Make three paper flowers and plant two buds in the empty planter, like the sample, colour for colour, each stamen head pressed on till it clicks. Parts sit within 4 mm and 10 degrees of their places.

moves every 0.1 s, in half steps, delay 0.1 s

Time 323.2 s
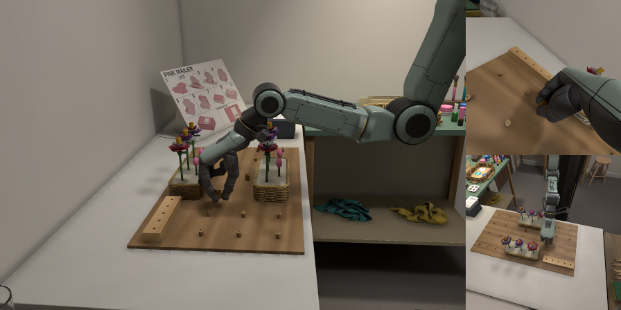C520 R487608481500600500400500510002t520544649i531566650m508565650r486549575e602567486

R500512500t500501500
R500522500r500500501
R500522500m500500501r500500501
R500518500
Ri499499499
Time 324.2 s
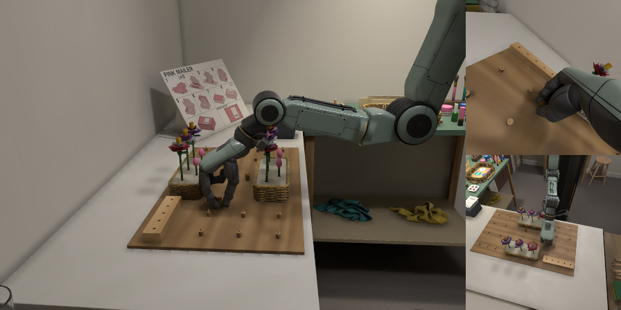C520 R487613481500600500400500510003t520543649i531566650m508566650r486549577e602567486

Rt500499500i500501500
Rt500499500i500502500m500502500
Rt500498500m500502500
Rt500495500i500505500m500506500
Rt500493500i500509500m500509500r500500501
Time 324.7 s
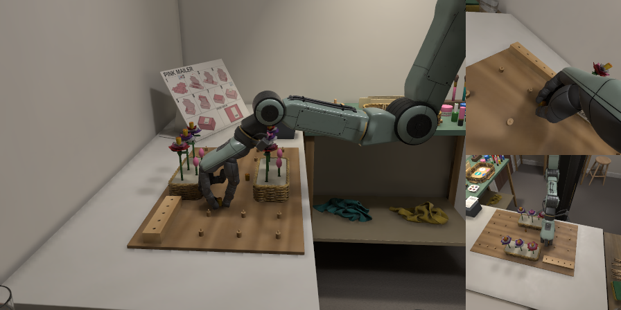C520 R487613481500600500400500510007t519541649i531568651m508568650r486549577e602567486

Rt500495500r500500502
Rt500498500i499504500
Rr500499501
hold
hold
R500494500
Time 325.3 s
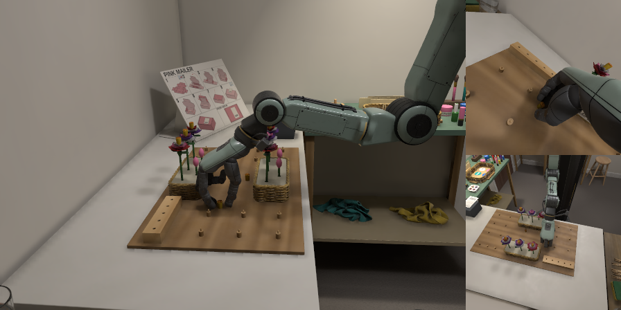C520 R487613481500600500400500510020t519536649i530576650m508576650r486548579e602567486

hold
R500496500
hold
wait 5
R502500496
R504500495
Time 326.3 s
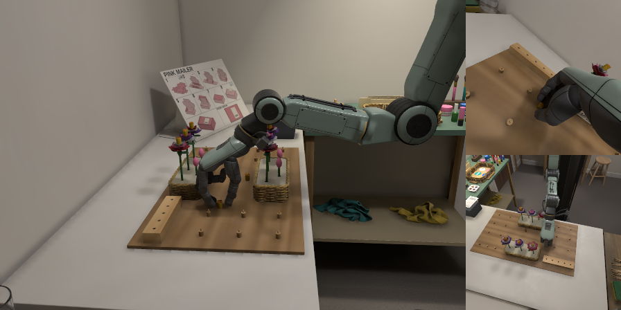C520 R487612481500600500400500510020t519536649i530576650m508576650r486548579e602567486

hold
hold
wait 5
Rt500505500i500495500m500495500
Rt500507500i500494500m500494500
R501498502i500493500m500494500
